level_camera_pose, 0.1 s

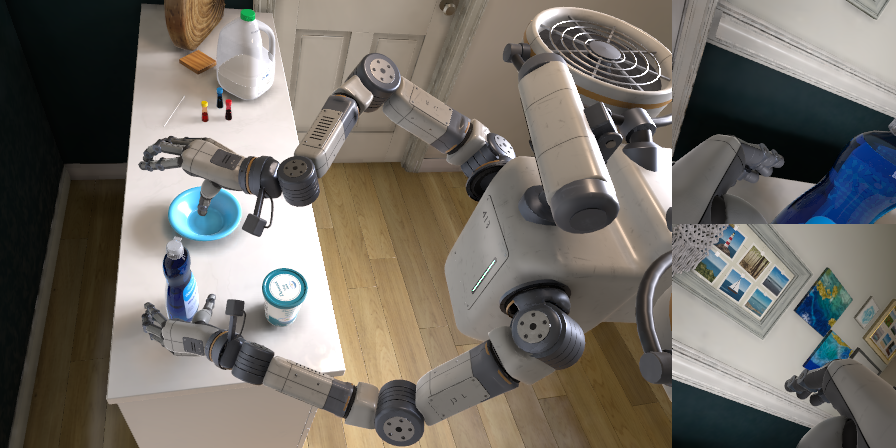R -166 641 572, -59 79 16, -75 -62 23, 96, tips 15 -14 122, 21 106 124, 4 108 124, -12 108 121, -28 105 102. L -162 896 494, -26 45 85, 95 0 30, 96, tips 15 13 123, 21 -106 124, 4 -106 125, -12 -107 122, -28 -104 102. Camera 1013, 13 77 63, 99 -16 0
R459660393441579516425438523096t500500500i500500500m500500500r500500500l500500500 L460724374474545585595500530096t500500500i500500500m500500500r500500500l500500500

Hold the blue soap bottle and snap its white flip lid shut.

Ri500501499r500501500 L462720365474545585596500530096m500500499
